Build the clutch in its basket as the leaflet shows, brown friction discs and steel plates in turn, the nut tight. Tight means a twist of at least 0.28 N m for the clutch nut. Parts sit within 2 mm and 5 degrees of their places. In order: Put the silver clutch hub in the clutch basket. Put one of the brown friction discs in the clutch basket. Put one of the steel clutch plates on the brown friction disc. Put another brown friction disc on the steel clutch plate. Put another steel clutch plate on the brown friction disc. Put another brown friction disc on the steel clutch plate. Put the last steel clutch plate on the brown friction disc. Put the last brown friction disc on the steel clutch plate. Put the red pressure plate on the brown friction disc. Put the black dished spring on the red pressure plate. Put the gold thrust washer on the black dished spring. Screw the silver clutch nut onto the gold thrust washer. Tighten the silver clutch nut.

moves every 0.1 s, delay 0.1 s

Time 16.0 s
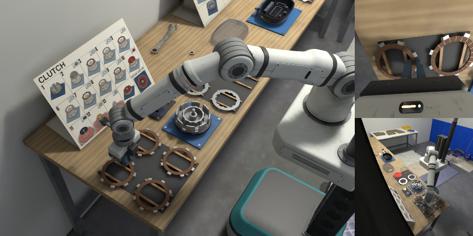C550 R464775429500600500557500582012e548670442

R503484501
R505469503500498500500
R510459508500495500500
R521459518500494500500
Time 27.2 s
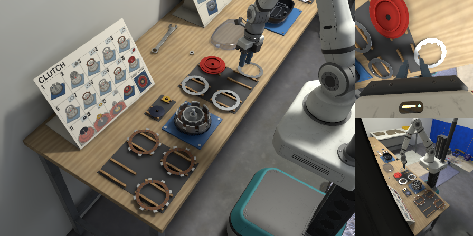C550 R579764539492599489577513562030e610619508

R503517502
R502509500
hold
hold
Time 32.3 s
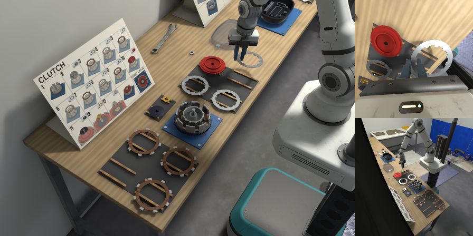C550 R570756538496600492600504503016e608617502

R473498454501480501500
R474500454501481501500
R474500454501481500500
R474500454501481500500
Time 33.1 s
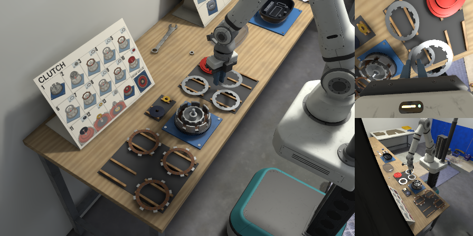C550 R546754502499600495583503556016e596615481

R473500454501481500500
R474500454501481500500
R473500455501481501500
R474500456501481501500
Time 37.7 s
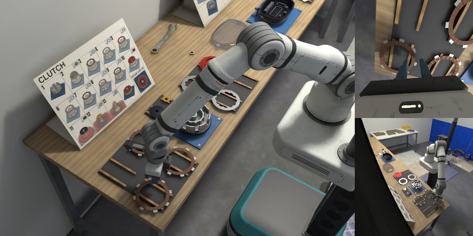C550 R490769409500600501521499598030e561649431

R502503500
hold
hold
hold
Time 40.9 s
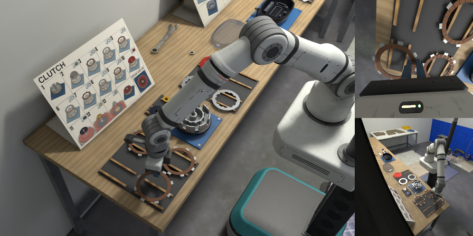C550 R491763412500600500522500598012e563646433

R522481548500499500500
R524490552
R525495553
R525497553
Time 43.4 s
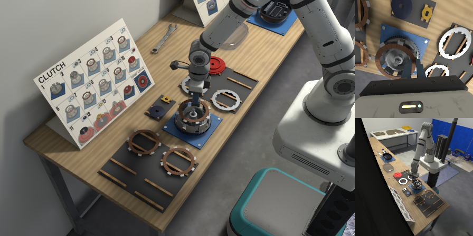C550 R525759484500600500520500598012e582622472

R502507500
R501504499500500500518
hold
hold
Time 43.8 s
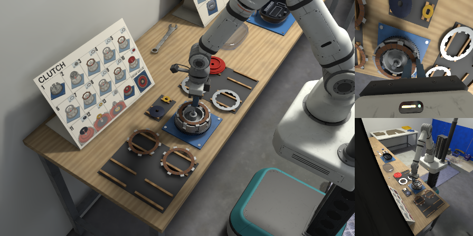C550 R525761484500600500520500598016e580623472

R502500500
hold
hold
hold
R501494501500502500500
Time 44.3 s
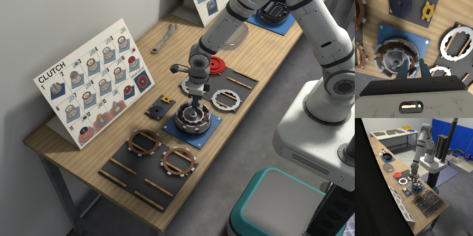C550 R526761484500600500520500598030e580623472

R501489503500503500500
R500488513500505501500
R499491523500506500500
R498494528500507500500
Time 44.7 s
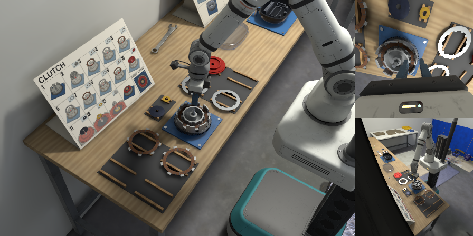C550 R525758486500600500524500597030e583622473

R497497526500506500500
R499499518501504500500
R500500514501503500500
R499502517500504500500
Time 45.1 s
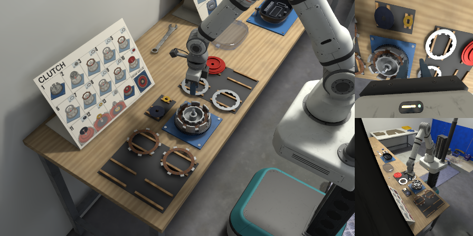C550 R524756496500600500532500595030e583622477

R498506523500505500500
R498516526500505500500
R498525526500505501500
R499530519
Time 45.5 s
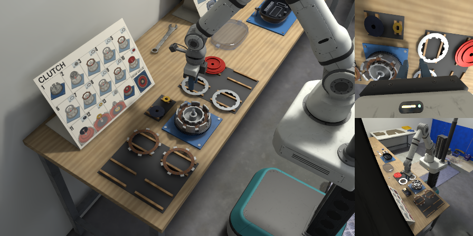C550 R523759505500600500538500593030e581625483

R500528510
R501522503501500500500
R501514500
R501507500
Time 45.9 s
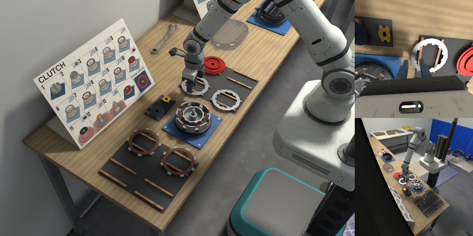C550 R523770511500600500540500592030e575632488

hold
hold
hold
R501503499
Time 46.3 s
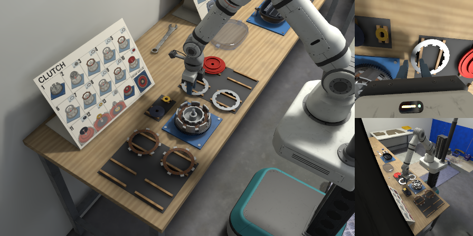C550 R523772511500600500540500592030e574633488

R501507499
R501509500
R501508500
R502505500
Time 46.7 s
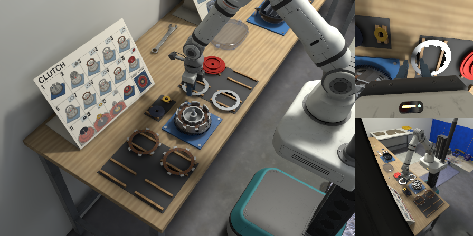C550 R523774511500600500540500592030e572635489

R502503499
hold
R502501500500501500470
hold
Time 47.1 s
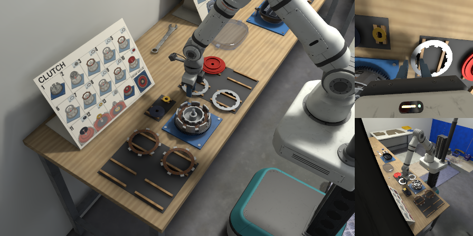C550 R523775511500600501540500592030e572635489

hold
hold
hold
R501501499
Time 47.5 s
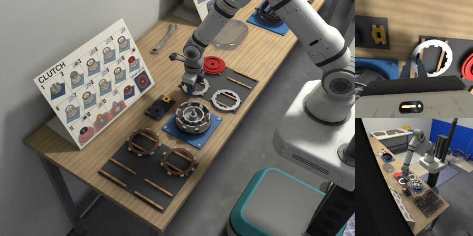C550 R523775511500600501541500591017e572635489

hold
hold
R501495499
R501486499500499500500
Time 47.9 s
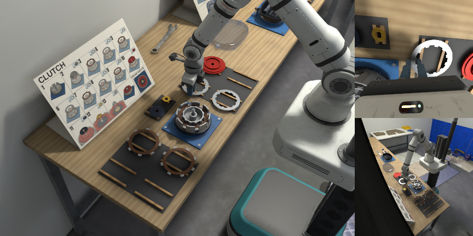C550 R523775511500600501541499591016e572635489

R501473497
R502463493500498500500
R501459481500498500500
R501461469500498500500
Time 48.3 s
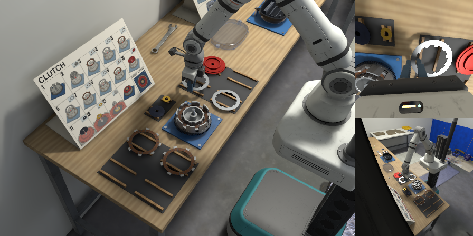C550 R523765509500600500539500592016e577629486

R499471457500498500500
R499483451500498500500
R499493447499498500500
R499498446499498500500
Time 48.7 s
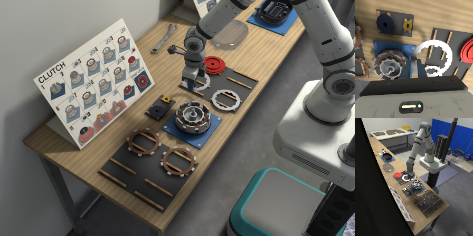C550 R522753493500600501537499593016e584621475

R500501447499498500500
R499502451500498500500
R499502458500498500500
R500501466
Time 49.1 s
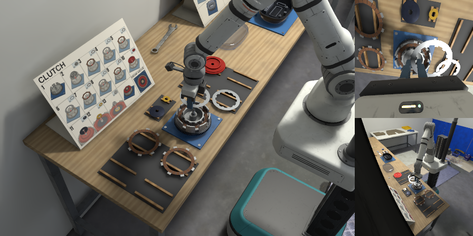C550 R520752472500600501534499594016e583620465

R501500477
R501500485
hold
R501501497
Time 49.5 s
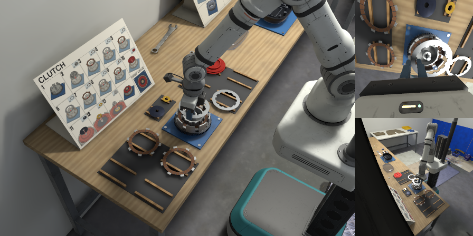C550 R519753461500600501533499594016e583621459

R502500500
R502500500500499500500
hold
hold
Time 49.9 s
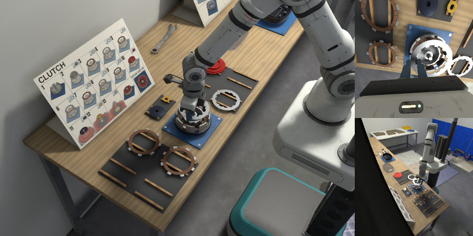C550 R519753460500600500532500595016e583621459

R501505500
R501510501
R501515501
R502516501
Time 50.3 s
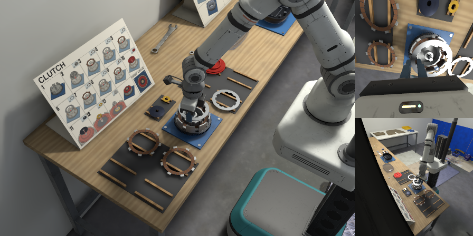C550 R519755461500600500532500595016e581622459

R502514500
R502510500
R502507499
R501504500500501501514
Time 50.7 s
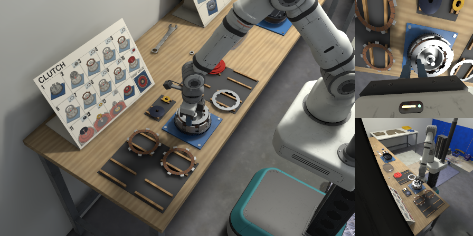C550 R519760461500600500532500595016e578625459

R501501500
R502500500500500500500
hold
hold
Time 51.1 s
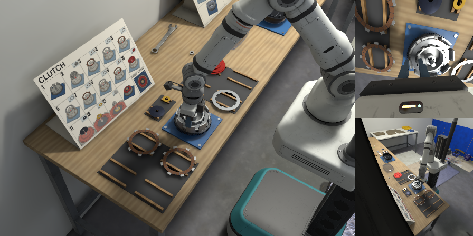C550 R519761461500600500533500594029e577625459

hold
hold
hold
R500495500500502500500
R497489499500503500500
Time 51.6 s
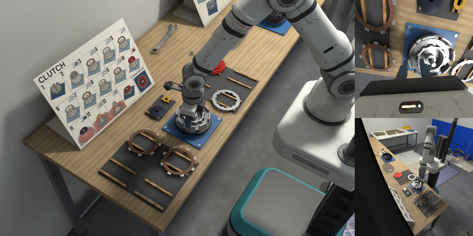C550 R519761461500600500533500594030e577625459

R485487499500505500500
R474490498500507500500
R468495498500508500500
R470498498500507500500
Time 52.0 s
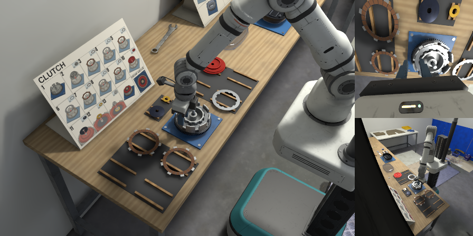C550 R511757461500600500541500591030e577625459

R478500498500505501500
R484500498500504501500
R483501499500505500500
R477503499500506500500
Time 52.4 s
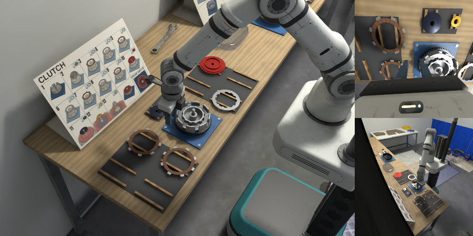C550 R501756460500600500547500588030e572630459

R469511498500506500500
R466519498500507501500
R474526498
R485528499
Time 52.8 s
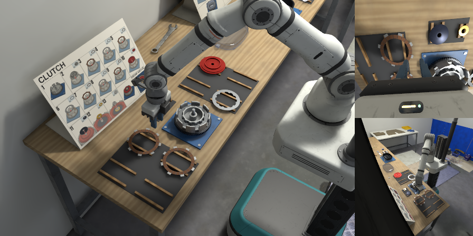C550 R488762460500600500555500583030e564638459

R494523500
R499515500
R501507500
hold
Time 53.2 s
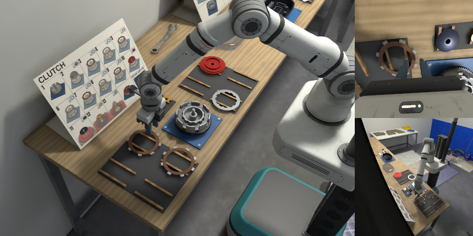C550 R485770460500600500556500583030e558646459

hold
R501505499500501500500
R501511499
R501513499
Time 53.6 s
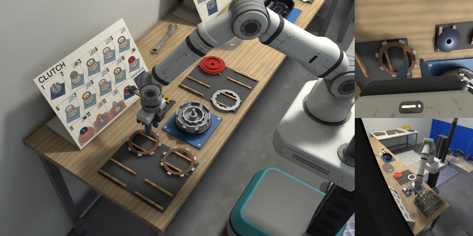C550 R485772460500600500556500583030e557647459

R500511500
R501506500
R502503500
hold
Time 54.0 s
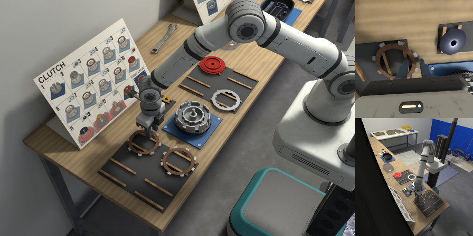C550 R485775460500600500556500583030e555650459

R502501500500500500470
hold
hold
hold
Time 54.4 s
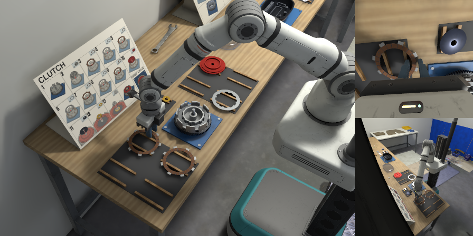C550 R485775460500600500556500583019e555650459

hold
hold
hold
hold
R502495500501499500500
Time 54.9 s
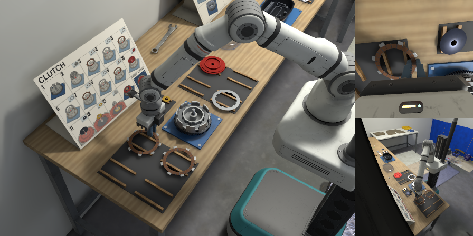C550 R485775460500600500556500583012e555650459

R502487500501498500500
R503474501500496500500
R507465503500493500500
R515460509500492500500
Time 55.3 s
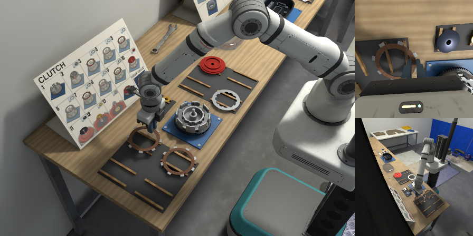C550 R485768460500600500553500585012e558647459

R524461514500491500500
R534470520500490500500
R541481525500490500500
R544492528500491500500
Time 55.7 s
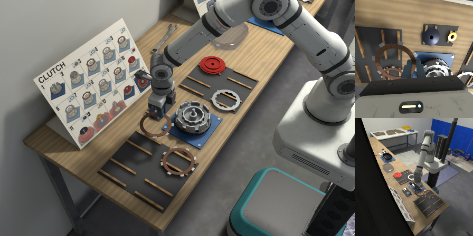C550 R496754467500600500540500591012e568633461

R545497528500491500500
R543500527501491499500
R540501525501491499500
R534502521501493500500
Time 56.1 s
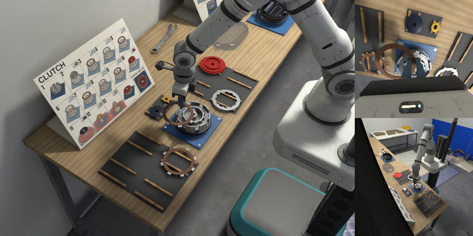C550 R514753477500600500528500596012e579624467

R528501516500495500500
R520500511500496500500
R513500507
R507500504500499500500
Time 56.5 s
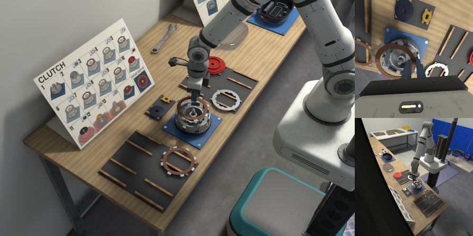C550 R524753483500600500521500598012e585620470

R503500501
hold
hold
hold
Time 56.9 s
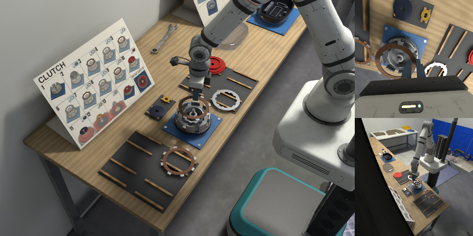C550 R525753484500600500520500598012e586619471

R502505499
R502510499
R502515499
R502516500
R502514500
